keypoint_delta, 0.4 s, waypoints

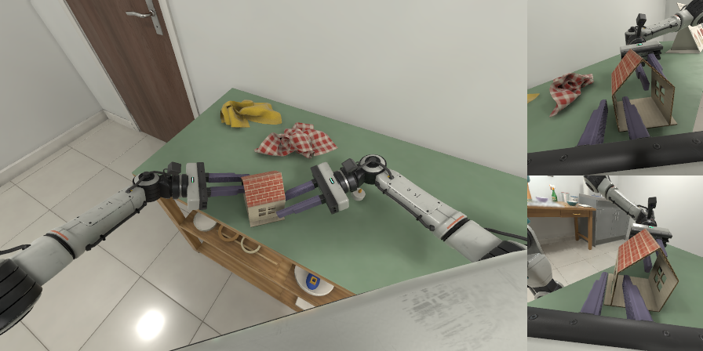R 43 515 293, -91 34 -23, -24 0 97, 30. L -49 514 371, 94 26 24, 24 0 -97, 30. Base. Head -14 52. Camera 1348, 0 79 61, 100 0 0

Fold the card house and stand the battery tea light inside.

R552478513511510465494509535 L456482489510501461490501538 B500500500 E500500
